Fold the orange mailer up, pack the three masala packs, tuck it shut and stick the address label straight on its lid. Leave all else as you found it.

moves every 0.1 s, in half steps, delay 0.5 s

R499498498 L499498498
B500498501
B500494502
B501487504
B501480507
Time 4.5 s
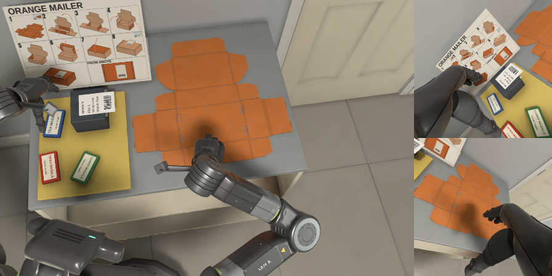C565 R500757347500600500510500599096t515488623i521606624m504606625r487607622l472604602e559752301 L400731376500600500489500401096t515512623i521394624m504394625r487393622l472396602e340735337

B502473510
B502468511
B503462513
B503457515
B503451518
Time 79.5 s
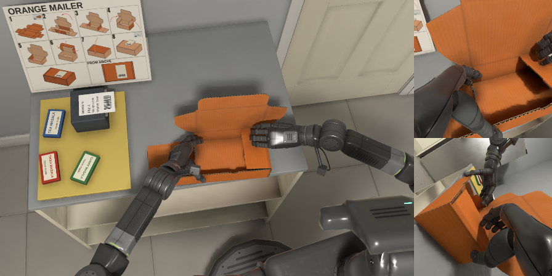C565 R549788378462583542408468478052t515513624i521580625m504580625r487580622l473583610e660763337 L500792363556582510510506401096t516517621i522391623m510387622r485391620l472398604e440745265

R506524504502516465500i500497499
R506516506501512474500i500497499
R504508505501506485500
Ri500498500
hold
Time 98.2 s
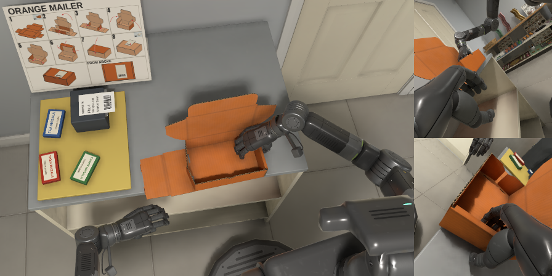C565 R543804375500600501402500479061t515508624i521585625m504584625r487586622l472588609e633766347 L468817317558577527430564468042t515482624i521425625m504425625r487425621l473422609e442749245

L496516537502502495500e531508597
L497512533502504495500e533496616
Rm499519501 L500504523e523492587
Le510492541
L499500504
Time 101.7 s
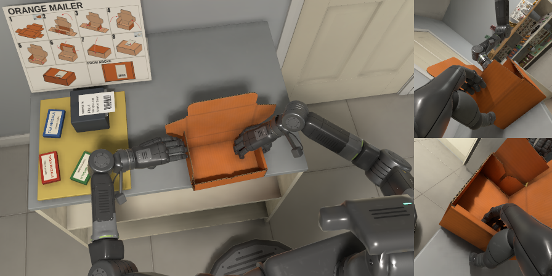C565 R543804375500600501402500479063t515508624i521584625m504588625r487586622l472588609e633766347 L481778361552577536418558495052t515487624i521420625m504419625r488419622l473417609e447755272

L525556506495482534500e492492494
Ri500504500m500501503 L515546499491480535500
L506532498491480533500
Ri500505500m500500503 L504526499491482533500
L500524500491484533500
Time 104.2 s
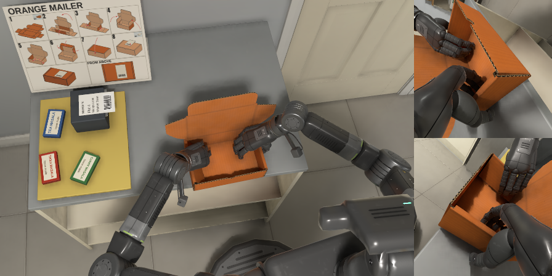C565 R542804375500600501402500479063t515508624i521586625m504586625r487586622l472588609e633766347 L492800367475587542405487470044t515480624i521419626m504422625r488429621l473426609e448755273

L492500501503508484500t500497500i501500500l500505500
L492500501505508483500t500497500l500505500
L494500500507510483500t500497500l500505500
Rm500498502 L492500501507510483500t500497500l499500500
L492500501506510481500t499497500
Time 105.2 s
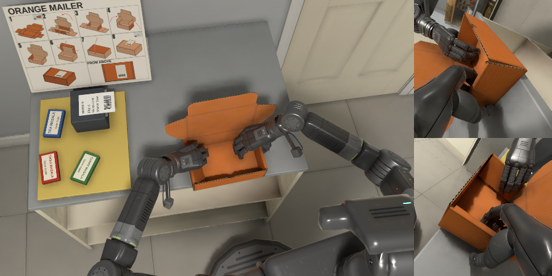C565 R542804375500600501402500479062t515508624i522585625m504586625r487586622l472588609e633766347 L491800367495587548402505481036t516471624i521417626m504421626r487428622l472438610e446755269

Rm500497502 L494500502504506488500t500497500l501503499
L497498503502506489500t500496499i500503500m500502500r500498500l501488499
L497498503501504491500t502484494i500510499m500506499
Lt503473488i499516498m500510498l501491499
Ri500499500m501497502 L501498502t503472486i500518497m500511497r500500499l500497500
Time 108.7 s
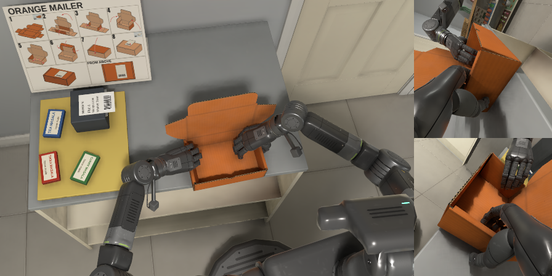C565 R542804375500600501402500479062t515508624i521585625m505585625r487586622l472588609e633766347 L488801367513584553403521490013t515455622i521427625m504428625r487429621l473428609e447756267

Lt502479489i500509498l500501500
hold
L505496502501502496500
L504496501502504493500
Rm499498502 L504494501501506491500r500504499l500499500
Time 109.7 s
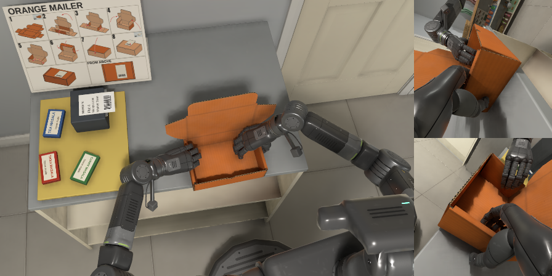C565 R542804375500600501402500479062t515508624i521585626m504585625r487586622l472588609e633766347 L488801367516583553403524491010t515455622i521429624m504430624r487430621l473428609e447756267

Lt501477489i500507499l500499500
Rm498498502
hold
Rm498499502 L504496501501500502500
Ri502499500 L505498502497494510500
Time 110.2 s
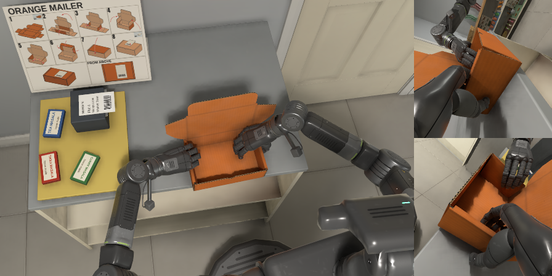C565 R542804375500600501402500479062t515508624i521586626m504586625r487586622l472588609e633766347 L488800367522582553404529495011t516456622i521430624m504431624r487431621l472428609e448758268

L507498502493490517500
Rm499499502 L510498503491488522500t501475488i500509498m501508498r501503499l500502500
L510500503492486524500
L510502503492486524500i500509498
L508504504492484526500t501474487i500509498l500502500
Rm500499502 L508506504490484527500t501473486
Ri500499500 L506506504494488519500l500502500e495486515
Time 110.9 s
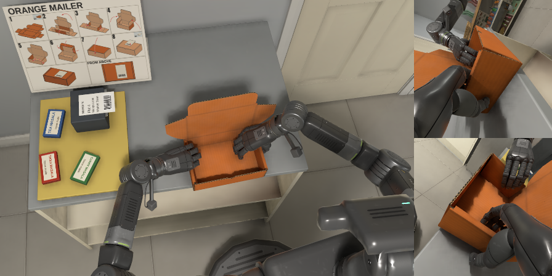C565 R542804375500600501402500479062t515508624i521585625m503585625r487586622l472588609e633766347 L489800367513585552403521490010t515456623i521430624m504431624r487431620l472427609e446755268

L503506503498498505500l500502500
L499506503502504493500
L499506503503508486500
L499506503505508483500
L499504503505510483500
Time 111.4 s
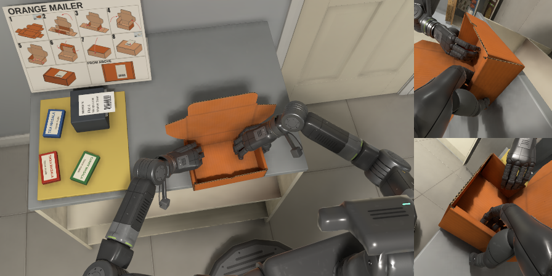C565 R542804375500600501402500479062t515508624i522586625m503586625r487586622l472588609e633766347 L489800366492588547402502479010t515457623i521431624m504432624r488433620l473430609e445752269

Ri499498500 L499504503505510485500
Rm501499502 L501502504505510485500
L501502504505508485500
Ri499498501m501499503 L501500504505508483500
L503500503503508486500t502475487
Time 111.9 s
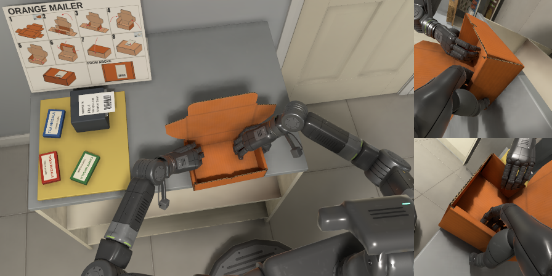C565 R542804375500600501402500479063t515508624i522586625m503586625r487586622l472588609e633766347 L489800366497587549402507481010t515457623i521431624m504432624r488432620l473432609e444751269

hold
Ll501502500
Ri498499500
Rm501500502
L505498502502500499500t503476488l500503499
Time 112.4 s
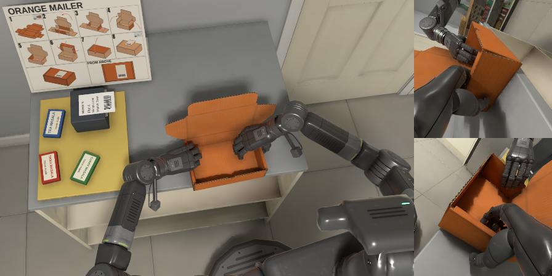C565 R542804375500600501402500479062t515508624i522585625m504585625r487586622l472588609e633766347 L488800366511584552403520489008t515455623i521432624m504432624r488432620l472431609e446754267

L507502502505498502500
L509504501507496508500
Rm501500502 L509508501510494509500
L511510500510492511500l501502500
L511514500510492511500
L511518502509492514500
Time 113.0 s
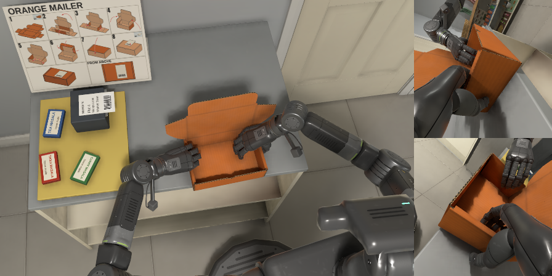C565 R542804375500600501402500479062t515508624i521585626m504586625r487586622l472588609e633766347 L488800367514584553403522491007t515455623i521432624m504433624r488432620l473431609e446755267

Rm502500502 L511522502509492514500
L511528502509492514500
L511534502507492513500t505473486i499510498r500501500l500501500e502502493
L511536502507492513500
L511538502
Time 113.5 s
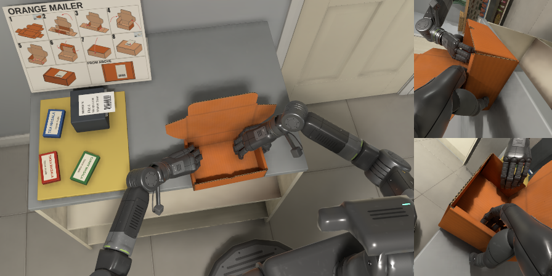C565 R542804375500600501402500479062t515508624i521585625m504586625r487586622l472588609e633766347 L488801367503580560402514486006t515454623i521433624m504433624r488432620l473431609e445754264

L511538502503498508500r500502500l501500500
Ll500499500
Ll500500499
hold
Ri499499500
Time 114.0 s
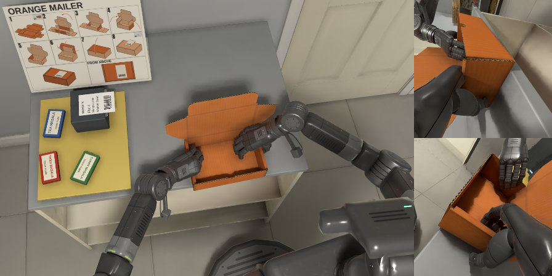C565 R542804375500600501402500479062t515508624i521585625m504586625r487586622l472588609e632766347 L489801366492575566402506480006t514454622i521433624m504433624r488432620l472432609e444752262

hold
L508536504
L505530502503500508500
L503526501503498508500
L500520500501496508500
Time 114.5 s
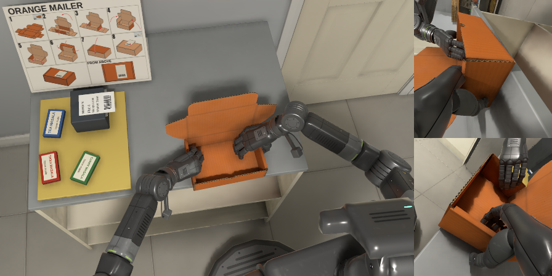C565 R542804375500600501402500479062t515508624i521585625m504586625r487586622l472588609e632766347 L489801366491575565402506480006t513454623i521434624m504433624r488432621l473432608e444752262

Rm502499502 L498520501503496508500
L498522501
L498526501
L496528499502500506500
Ri500498500 L494532500
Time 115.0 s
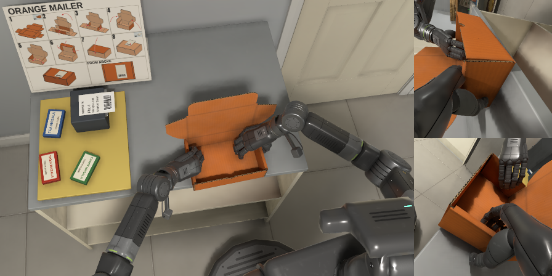C565 R543804375500600501402500479063t515508624i521586625m504586625r487586622l472588609e632766347 L489801366489575565402504479006t513454623i521433624m504433624r488432621l473432608e444752262

L494534500502500506500
Ri500497500 L493536498
hold
Rm501497502
hold
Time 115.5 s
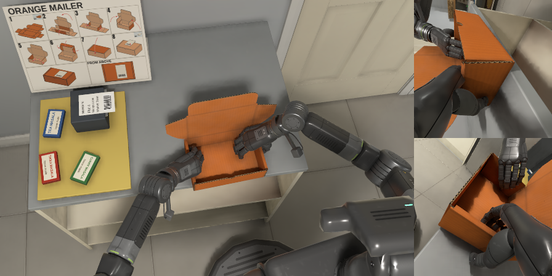C565 R543804375500600501402500479063t515508624i521586625m504587625r487586622l472588609e632766347 L488801366486574566403502477005t514453622i521433624m504433624r488432621l473432608e444752261

hold
R513520495500500487500i500496500m501497502 L496526501492500503500
R514506491 L499516503484500502500
R511492490498502488500 L502506506478502499500
R510482486499502492500i500502500m502494501 L504498505480502499500
R511482473 L506494504487500498500t506475487i500512497m500509498r500503500l500502501
R513490453504500499500m499500499
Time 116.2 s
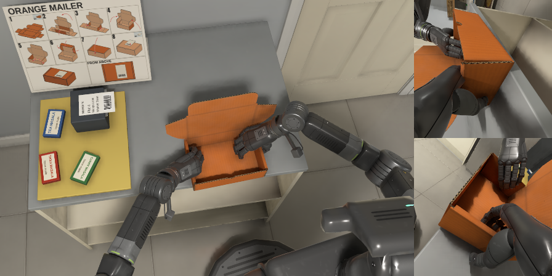C565 R543804375500600502402500479063t515508624i521586625m504587625r487586622l472588609e632766347 L488801366485574566403502476005t513453622i520433624m504432624r488432621l472431608e444752261

R514500438506500500500i500501500m499502498 Lt503484492i500512497m500508498
R514504438 Lt502486493i500511497
R511518460507500502500m499502499 Ll500501500
R506532481509500501500 L499500498499500498500t502484492r500503500
R504530494509500501500 L498500501498504494500t503480489i500512496m500508497r500503499
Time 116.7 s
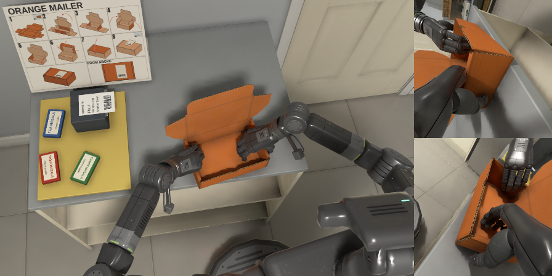C565 R545801371505600501402505481060t515508624i521585625m506583627r487586622l472588609e635765347 L489801367487583554403500477003t514450621i521431625m504432625r488432621l473432609e444752266

R503518497511498500500 L496498501498508488500t504476487i499513496m500509497r500504499l500502500
R505518496510498499500i500502501 L496498501498510484500t504475486i499514496m500510497
R505518496512500498500 L496498501498510482500
R505518496512500498500i501503501 L496496501498508482500
R505520496511500496500 L496496501498508484500r501504499
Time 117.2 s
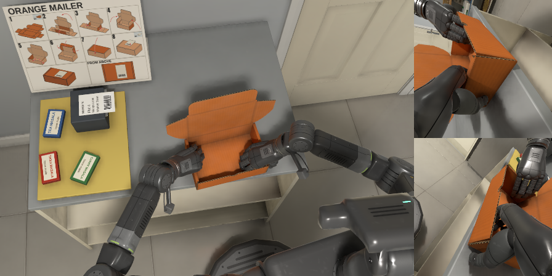C565 R547803361502600508402503482062t515508624i521584625m504585625r487586622l472588609e641769341 L489801366488583554403501478004t514451622i521432625m504432625r487432622l473432609e444751266

Ri501504500 L496498501
L497498503500502494500
Ri500505501 L496500501
hold
Ri500505501
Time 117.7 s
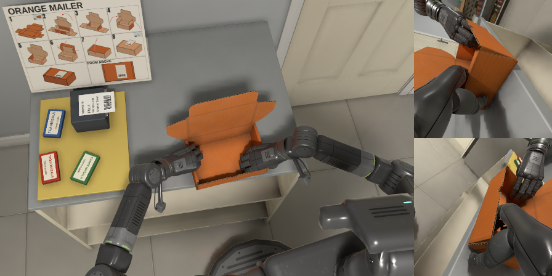C565 R547803361499599516402502482061t515508624i521583625m504585625r487586622l472588609e643769340 L489800366503584554402513486003t513451622i520433625m504433625r487432621l473432609e445753266

R507516502500498494500 L496500501499500498500
R509508507493494492500i501506500 L499500503498496501500
R510500511488492490500i501506500 L501502504499492503500
R510492511484492491500 L504500505501490502500e494492500
R504484518485494493500 L505500502504490505500
R498476530490496495500i500499500 L506500500507490508500
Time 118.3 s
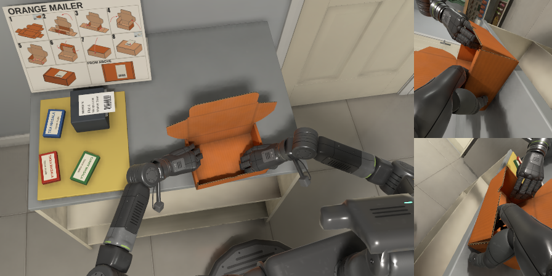C565 R547803361499599515402502482062t515508624i521584625m504585625r487586622l472588609e643769340 L489800366504584554402514486003t513451622i520433625m504433625r488432621l473431610e445753266

R493472541493498498500 L508502499508492512500
R490472544496500499500i500497500 L508504497508492512500
R492478537i500497500 L508506497510494511500
R496488518i500497500 L506512498510494509500t503475486m500510496l501502499
L506518498509496507500
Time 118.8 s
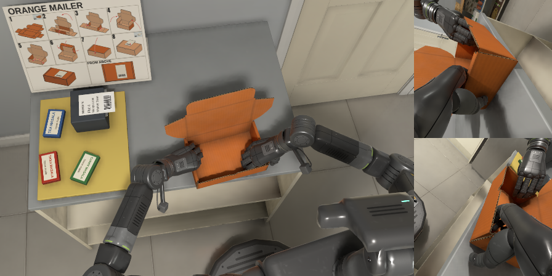C565 R548802364504600504403505477064t515508624i521590625m504585625r487586622l472588609e641767343 L489801367497584555403510480003t514451622i520433625m504433625r488432621l472432610e444752266

L506522498509496507500
R503500501 L504528499509496507500
L503534497510498509500t506474485i500512496m501509497l500501500
L501536497510498509500
R499500504497500499500
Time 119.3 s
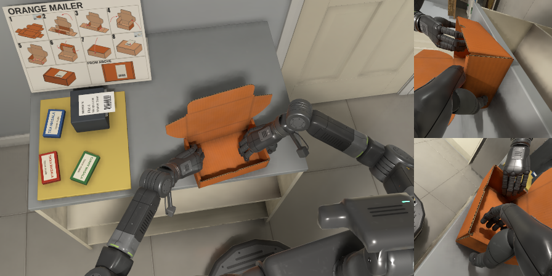C565 R546797371505600502403505476063t515508624i521586625m504585625r487586622l472588609e636763348 L489801367486578561403503474003t513451622i520433625m504433625r488433621l472433609e444752264

hold
R499500503
hold
hold
hold
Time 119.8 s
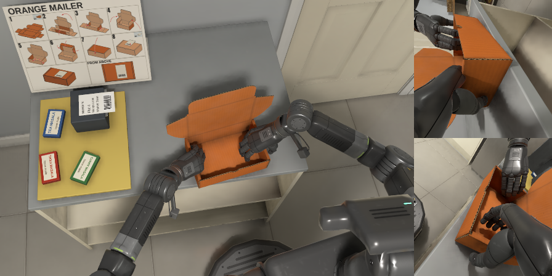C565 R547797371505600502403505476062t515508624i521586625m504585625r487586622l472588609e636763348 L490801367483575564404502472003t513451622i520433624m505433625r488432621l473432609e444752263

hold
hold
R500502506
R501502508
R501502508
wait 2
R499494503 L501534497
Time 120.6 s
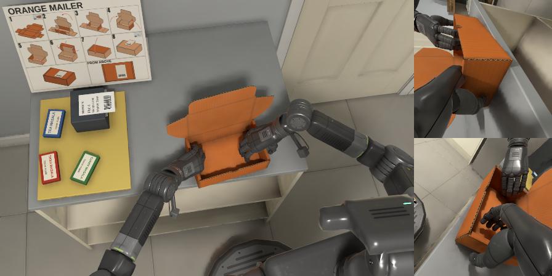C565 R547797371505600501403505476062t515508624i521586625m504585625r487586622l472588609e635763349 L490802367483576563404502472003t513451622i521433624m505433626r488432621l473432609e444753263

R499468503t500496500i500504500m500504500r500504500l500504499 L504528499500498506500t506477488i500510498m500508497r500503499
R499438503 L507524502494494508500t505480490i500508498m500507497
R501418504 L510518505490492508500t505481491i500507498
R501412504 L511512507487490507500t505483492m500506498
R503414503 L510506509485490505500i500506498r500502500
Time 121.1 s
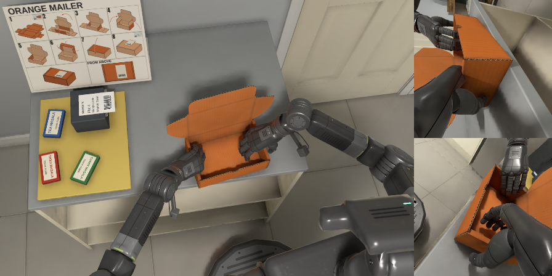C565 R547797372505600501403505476062t515508624i521586625m504585625r487586622l472588609e635763349 L490802367483576563404502472003t513451622i521433624m505433626r488432621l473432609e444753263

R505420502498502501500 L508502510485490505500t505484493i500506499
R526446512491516503500 L499502515489498504500
R550476520480530505500 L490502520494508502500t504485493
R567498527474542505500 L482502526497514503500
R569502526473542508500 L480504526497516503500
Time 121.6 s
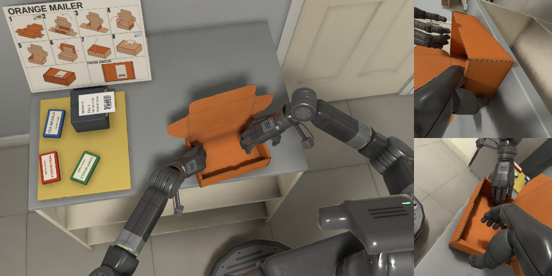C565 R546781372505600501403505476070t515505624i521590625m504589625r487590622l472592608e634758353 L491802368479580556406498467004t512452622i521433624m504433625r488433621l473433609e445754265

R569502526475544507500 L480504528497516503500t502486494
R568500524475542507500e556510467 L480504526499516503500r500502500
R568500524474542505500 L480504526499518503500m500505498
R568502524472542506500 L480504526497518503500
R568502524472544506500 L480502526497518503500
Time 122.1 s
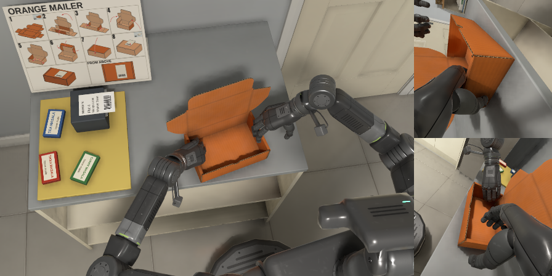C565 R556772375501599488400501496070t515504624i521590625m504589625r487590622l472592608e640755354 L489801372478583552405494471004t514451622i521431625m504433625r488433621l473433609e447754271

R564502524477540506500 L482502526498516501500
R544500516484526504500 L485502518498512501500
L491504510t501487494r500502499
hold
Lt500489495i500507498m500505499r500501500
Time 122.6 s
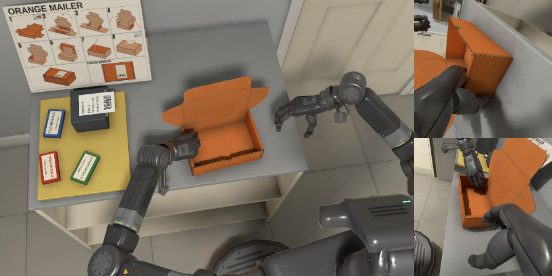C565 R571773381488594469405498531070t515504624i521590625m504589625r487590622l472592608e655757346 L485801379485583554402492484005t514451622i521431625m504433625r488434622l473433609e448753278

Lt500487494i500509498
hold
Lr500502499
hold
hold
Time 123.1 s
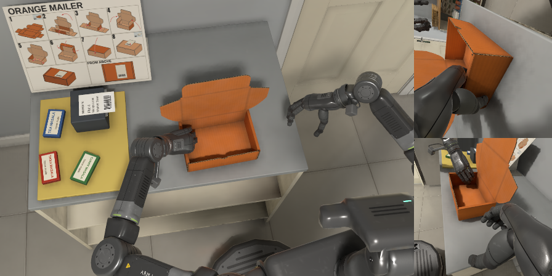C565 R578773383481591462411500546070t515504624i521590625m504589625r487590622l472592608e661757341 L483801382488583554401491491005t514451622i520431625m504433625r488434621l473433609e449752282

R499498496
R498498494
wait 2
Lt499488494r500501500
hold
Lt499493497i500505499m500503499
L499500498t500499500i500501500m500501500r500501500
Lt500501500i500499500m500499500r500499500l500499500
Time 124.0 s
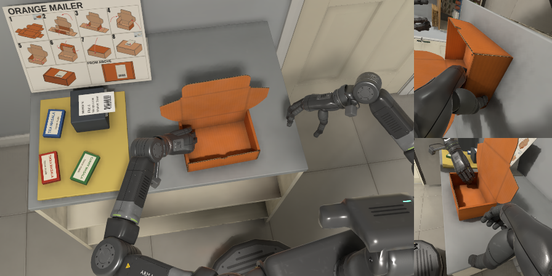C565 R578773383481591462411500545070t515504624i521590625m504589625r487590622l472592608e662757341 L483801382488583554401491491006t513452622i520430625m504432625r487434621l473433609e449752282

L497498499t500501500i500498500m500498500r500498500l500498500
L497496499t500502500i500498500m500498500r500497500l500497500
L500494500t500502500i500498500m500497500r500497500l500497500
L502478495t501512501i500493500m500493500r500493500l500493500
L504444488t501525502i500487500m500488500r500489500l500490500
L503412480498500501500t501529502i500483500m500485500r500487500l500484500
L502398470494500500500t501528501i500482500m500483500r500485501l500484500
L498408454484496497500t501521500m500486500r500484500l500487499
L488432432468492492500i501493500m500492500r500490500l500495499
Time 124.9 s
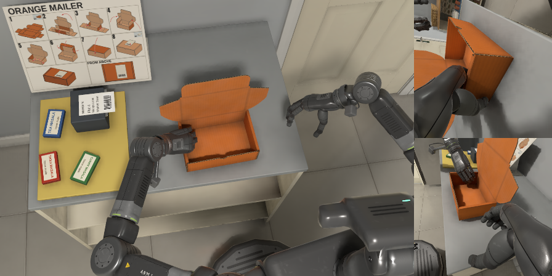C565 R578773383481591462411500545070t515504624i521590625m504589625r487590622l472592608e662757341 L483800382488584553401491491014t513456623i520426625m504428625r487430622l473429609e449752282

L480452416454490491500i501498500m500499500r500496499l500499500
L476464409450488490500i500501500m500503500r500502500e476458481
L475468405447488489500i500503500m500504500
L475470405445488490500i500504500
L479474416452490490500i500505500
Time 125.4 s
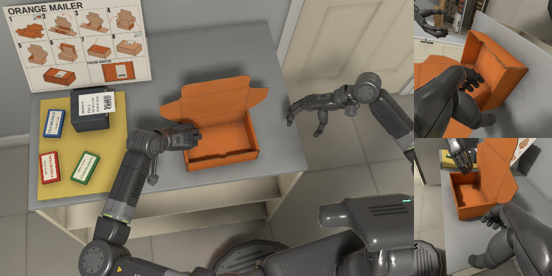C565 R578773383481591462411500545070t515504624i521590625m504589625r487590622l472592608e662757341 L483782375488587548401491490071t515492625i520404625m504407626r487409622l473408608e444745280

L488484449470494494500i500504500
L495494480i500503500
hold
hold
hold
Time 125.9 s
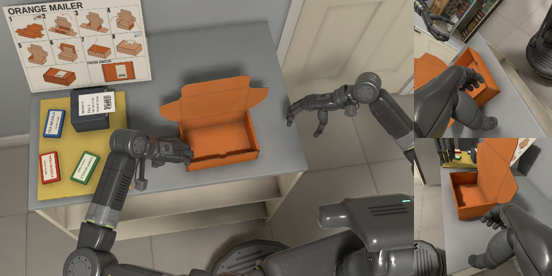C565 R578773383481591462411500545070t515504624i521590625m504589625r487590622l472592608e662757341 L477774352493599508401494484073t515496625i521407625m504409626r487409622l473408608e438736275

hold
hold
L502496495
hold
hold
hold
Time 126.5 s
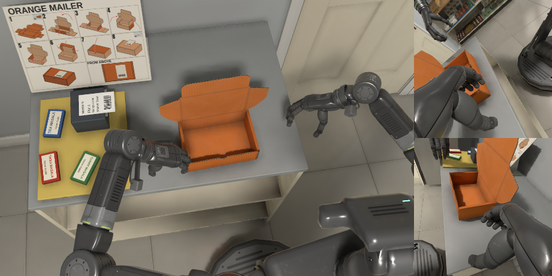C565 R578773383481591462411500545070t515504624i521590625m504589625r487590622l472592608e662757341 L476773347495600499402495482071t515496625i521410625m504410626r487409622l473408608e438734273

hold
B501505496
B502514489
B503526480
B504537471
B506546464
B507553458
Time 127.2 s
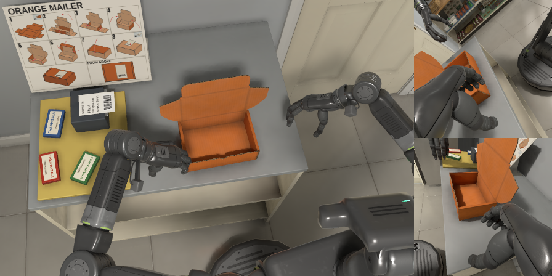C565 R578773383481591462411500545070t515504624i521590625m504589625r487590622l472592608e662757341 L476772347495600499402495483071t515496625i521410625m504410626r487409622l473408608e437734273

B508558454
B509562450
B509563450
B509563450
L500498500 B509560453
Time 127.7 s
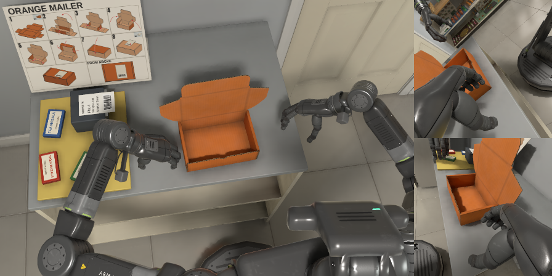C565 R571773378477591464416500554070t515504624i521590625m504589625r487590622l472592608e652757331 L467772352495600500400495492071t515496625i521410625m504410626r487409622l473408608e424734281

B508555457
B507548462
B505539468
B504530476
B502519485
